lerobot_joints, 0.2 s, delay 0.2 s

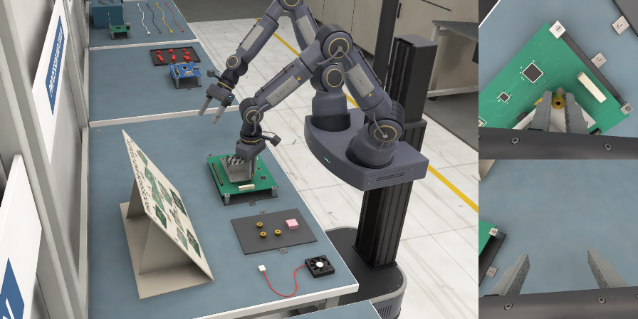R joints 0 24 -11 112 44 9 103, 544 -237 116, 60 22 -77, 34 -94 0, 78. L joints -32 45 -28 92 0 50 138, 500 122 68, 0 0 -100, 79 62 0, 17. Torso joints 524. Base. Camera 957 1341 908, -28 -81 -52, -95 32 0
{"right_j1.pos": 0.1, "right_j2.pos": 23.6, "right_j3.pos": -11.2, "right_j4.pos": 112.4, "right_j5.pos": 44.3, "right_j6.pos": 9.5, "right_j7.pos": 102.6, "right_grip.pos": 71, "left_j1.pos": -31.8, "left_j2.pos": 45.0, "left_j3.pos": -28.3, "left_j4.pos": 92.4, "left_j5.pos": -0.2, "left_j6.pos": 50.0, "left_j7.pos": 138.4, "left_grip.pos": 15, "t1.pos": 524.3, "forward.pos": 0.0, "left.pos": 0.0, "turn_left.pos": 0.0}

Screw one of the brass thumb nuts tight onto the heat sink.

{"right_j1.pos": 0.1, "right_j2.pos": 23.6, "right_j3.pos": -11.2, "right_j4.pos": 112.4, "right_j5.pos": 44.3, "right_j6.pos": 9.5, "right_j7.pos": 102.6, "right_grip.pos": 71, "left_j1.pos": -28.2, "left_j2.pos": 44.0, "left_j3.pos": -22.7, "left_j4.pos": 92.3, "left_j5.pos": -5.6, "left_j6.pos": 50.2, "left_j7.pos": 119.4, "left_grip.pos": 0, "t1.pos": 524.3, "forward.pos": -0.1, "left.pos": 0.1, "turn_left.pos": 0.0}
